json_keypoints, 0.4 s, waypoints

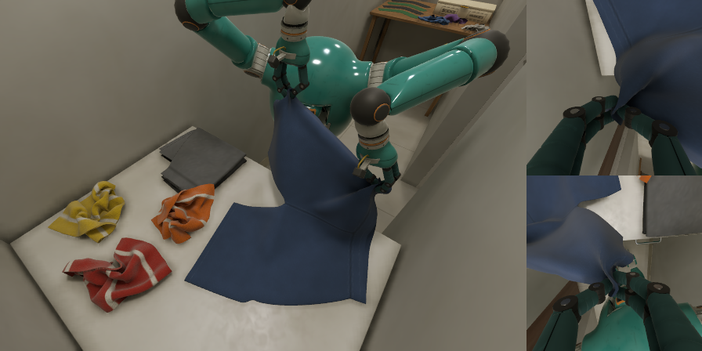R 361 -44 1136, -8 3 -100, -37 -93 0, 0, tips 0 -9 145, 12 5 145, -12 3 145. L 513 238 1015, -3 42 -91, -50 -79 -35, 0, tips 0 11 145, 12 -2 146, -12 -3 146. Base. Camera 967 52 1490, -63 -17 -76, -29 96 2
{"right": {"points": [371.0, -47.8, 1256.0, 364.6, -34.6, 1136.5, 357.1, -53.2, 1136.5], "thumb": [0.0, -9.3, 144.7], "index": [11.5, 5.1, 145.1], "middle": [-11.5, 3.4, 145.3]}, "left": {"points": [516.4, 187.7, 1123.8, 507.6, 230.2, 1011.5, 517.7, 246.0, 1018.4], "thumb": [0.0, 10.9, 144.7], "index": [11.5, -2.4, 146.3], "middle": [-11.5, -3.3, 146.1]}, "base": [0.0, 0.0, 0.000]}

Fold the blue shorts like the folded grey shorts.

{"right": {"points": [400.8, -55.4, 1237.1, 393.7, -42.6, 1117.5, 387.0, -61.4, 1117.6], "thumb": [0.0, 16.9, 128.8], "index": [11.5, -13.2, 135.2], "middle": [-11.5, -15.8, 135.1]}, "left": {"points": [523.7, 187.2, 1114.9, 511.9, 225.8, 1001.4, 520.9, 242.5, 1007.9], "thumb": [0.0, -15.6, 128.9], "index": [11.5, 18.8, 134.1], "middle": [-11.5, 17.0, 133.9]}, "base": [-0.2, 0.1, 0.000]}
